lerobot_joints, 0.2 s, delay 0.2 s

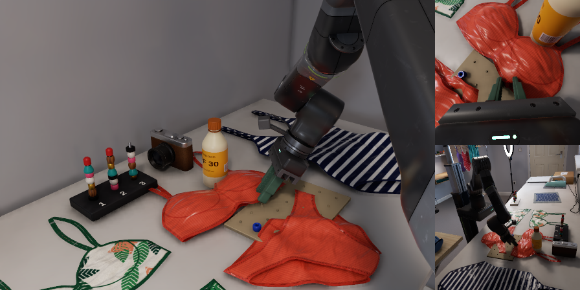R joints 32 65 61 36 58 73, 614 -276 25, 29 41 -87, 81 -58 0, 22. Torso joints 457. Base. Camera 77 274 526, 70 -55 -45, -62 -78 -1
{"j1.pos": 31.9, "j2.pos": 65.2, "j3.pos": 60.9, "j4.pos": 36.1, "j5.pos": 57.7, "j6.pos": 73.0, "grip.pos": 20, "t1.pos": 457.2, "forward.pos": 0.0, "left.pos": 0.0, "turn_left.pos": 0.0}

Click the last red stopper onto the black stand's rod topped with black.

{"j1.pos": 31.9, "j2.pos": 65.1, "j3.pos": 60.9, "j4.pos": 36.1, "j5.pos": 57.7, "j6.pos": 73.0, "grip.pos": 0, "t1.pos": 457.2, "forward.pos": 0.2, "left.pos": 0.1, "turn_left.pos": 0.0}
